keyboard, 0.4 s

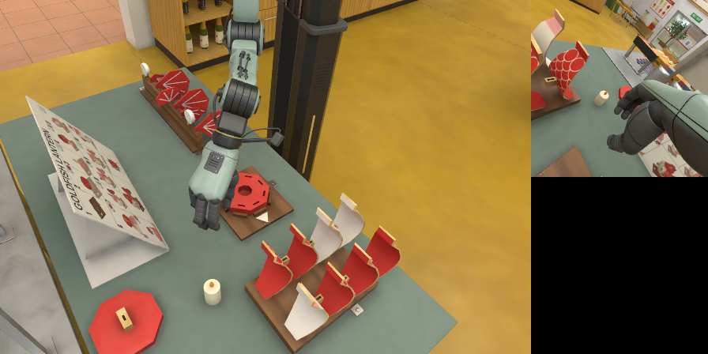R -65 676 512, -1 100 0, -44 0 -90, 45, tips 19 24 149, 31 88 150, 8 88 150, -13 48 79. Base. Camera 1584, 4 73 68, 100 -6 0

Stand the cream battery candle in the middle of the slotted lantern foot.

> a5 r2 s83 i1 q18 l1
